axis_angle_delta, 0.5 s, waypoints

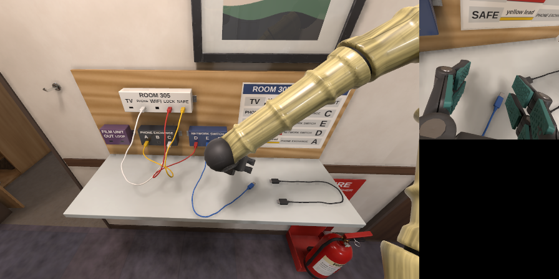R 576 -191 129, 54 -48 -69, -64 -77 3, 65. Head -7 36. Camera 137 -11 573, 80 -10 -59, -13 -99 0

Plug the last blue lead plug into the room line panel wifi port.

position: -2.9 -3.9 -5.0; rotation: 0.00 0.32 -0.95 8.9
